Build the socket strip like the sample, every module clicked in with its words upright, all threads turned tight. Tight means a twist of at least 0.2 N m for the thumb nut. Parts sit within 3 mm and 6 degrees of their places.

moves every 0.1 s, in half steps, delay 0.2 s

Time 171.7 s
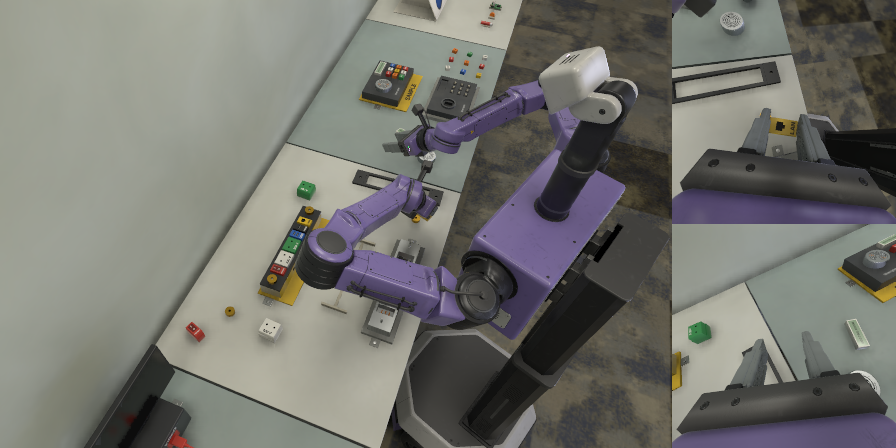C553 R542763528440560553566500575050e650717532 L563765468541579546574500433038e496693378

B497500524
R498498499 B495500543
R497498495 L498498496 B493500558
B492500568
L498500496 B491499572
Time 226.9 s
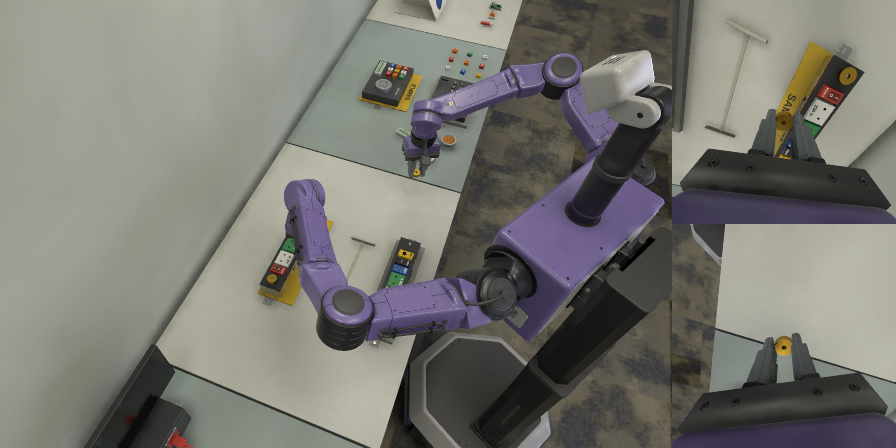C553 R559768501500600500401500484023e639691513 L489768435500600499402500518024e504697356

L637502581501544498500
L614502568501538498500
L588502553501528498500
L556502532
hold
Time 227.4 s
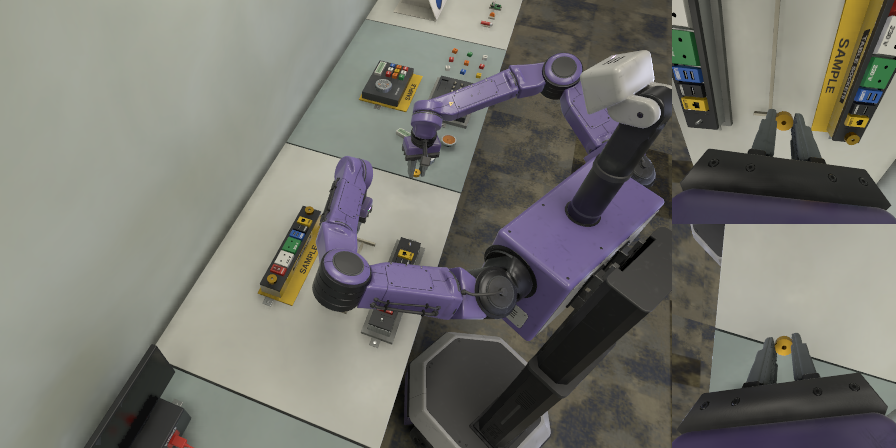C553 R559768501500600500401500484023e639691513 L514768451499600500411499546024e504692372

L512500507501504498500
hold
hold
hold
hold
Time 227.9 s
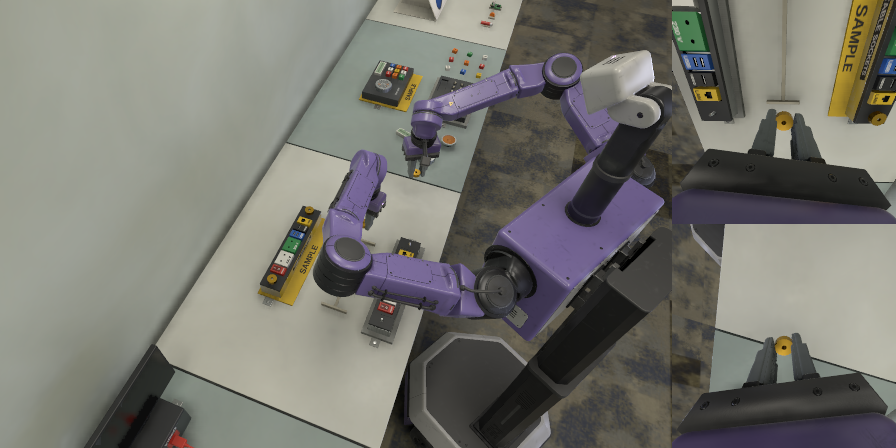C553 R559768501500600500401500484023e639691513 L519768454500600500414500551024e504692374

hold
B496500503
B484500511
B468499522
L505496491 B454499533
R506492487502498501500 B446498539
